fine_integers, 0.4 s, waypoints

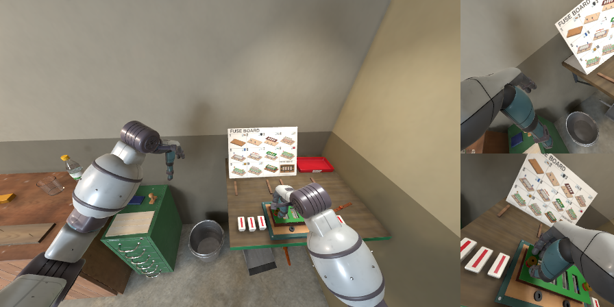R 544 -179 81, -1 0 -100, 100 3 -1, 28, tips 22 33 154, 34 81 155, 9 82 154. L 649 298 211, 0 0 -100, -100 0 0, 119, tips 21 13 152, 30 -130 154, 6 -130 154. Base. Camera 138 6 684, 79 6 -61, 8 -100 0
54411,-17932,8071,-21829,-22549,100,2831,2223,3273,15362,3389,8123,15470,924,8166,15449,64859,29800,21099,-22203,22204,-26,11900,2135,1350,15194,2996,-12958,15360,579,-13010,15448,0,0,0

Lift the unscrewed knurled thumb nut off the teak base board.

54051,-17823,7863,-21752,-22601,138,2611,2166,3428,15361,3368,8140,15472,929,8189,15452,64923,29847,21034,-22217,22214,1,11900,2134,1349,15194,2996,-12958,15361,579,-13009,15449,11,23,1
